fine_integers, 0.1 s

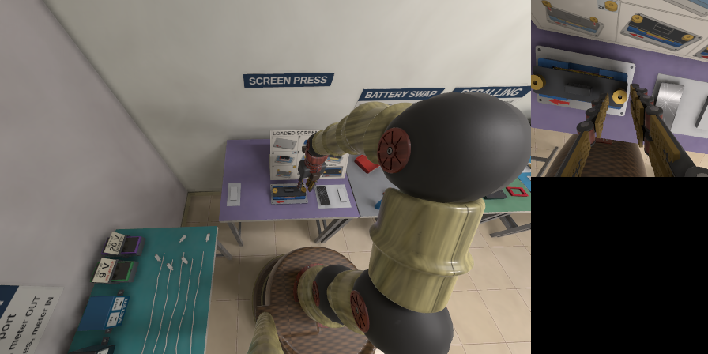R 437 -21 776, 0 0 -100, 18 -98 0, 33. Camera 45 186 1507, 53 -4 -85, -8 -100 0
43691,-2055,77569,31276,2901,-58,3253

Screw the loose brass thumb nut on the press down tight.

42349,-1988,81554,31159,2889,1151,4856
